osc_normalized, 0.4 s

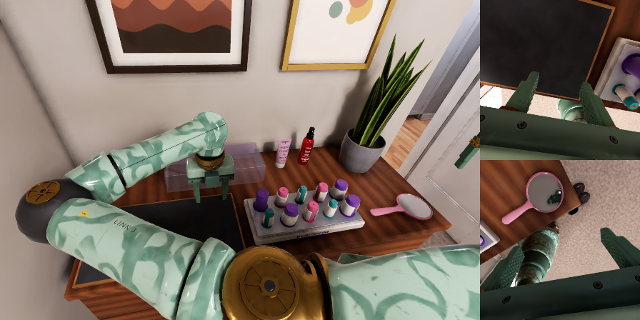R 495 -355 250, 0 0 -100, 0 -100 0, 110. L 365 368 149, 0 0 -100, 31 -95 0, 59. Base. Camera -56 275 638, 77 4 -64, 10 -99 6

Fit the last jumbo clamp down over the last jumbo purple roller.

[0.000, 0.000, 0.000, 0.000, 0.000, 0.000, -1.00, -0.031, 0.566, 0.002, -0.006, 0.002, 0.285, -0.08, 0.000, 0.000, 0.000]
